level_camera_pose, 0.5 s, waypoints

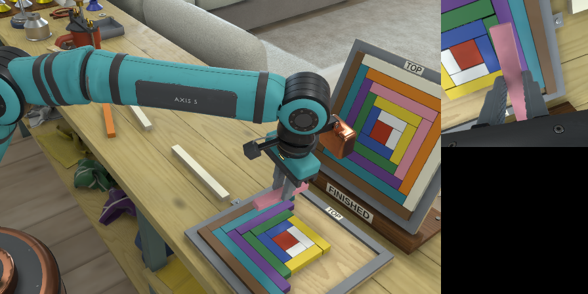R 118 614 679, -8 99 14, -51 -16 85, 20. Base. Camera 719, -1 60 80, 100 1 0
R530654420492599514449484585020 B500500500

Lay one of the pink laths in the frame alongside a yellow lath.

R542660392488598518444478580000
